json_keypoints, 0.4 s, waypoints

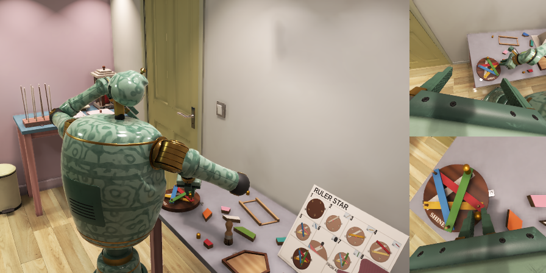R 423 -91 85, 39 17 -90, 38 -93 -1, 16. L 403 208 435, 48 -46 -75, -73 -68 -6, 110. Base. Camera -950 -943 970, 82 46 -34, 50 -87 2
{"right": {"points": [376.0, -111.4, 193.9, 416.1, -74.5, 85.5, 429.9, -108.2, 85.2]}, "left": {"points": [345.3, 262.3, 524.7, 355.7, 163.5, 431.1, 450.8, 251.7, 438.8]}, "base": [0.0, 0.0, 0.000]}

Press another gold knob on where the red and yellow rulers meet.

{"right": {"points": [389.2, -108.0, 189.6, 432.5, -78.7, 81.1, 440.1, -97.2, 81.0]}, "left": {"points": [345.2, 262.3, 524.7, 355.6, 163.5, 431.1, 450.8, 251.7, 438.8]}}
